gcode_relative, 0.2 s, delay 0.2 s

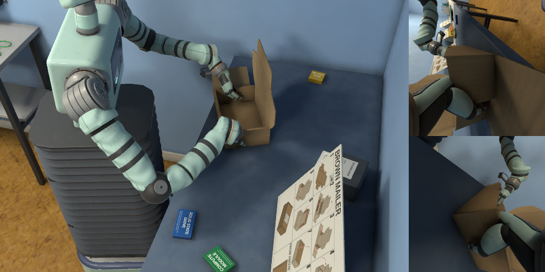R 484 -56 20, 46 7 -89, -13 99 1, 5, tips 11 29 104, 18 47 104, 3 47 104. L 485 181 25, 68 5 -73, -8 100 0, 0, tips 13 -31 103, 18 -40 104, 4 -41 104. Base. Camera 412 -1186 1173, -4 71 -70, 100 1 -4

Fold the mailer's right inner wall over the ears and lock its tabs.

T1 G91 G1 X0.0 Y0.0 Z0.0 A0.0 B0.0 C0.0 S0.0
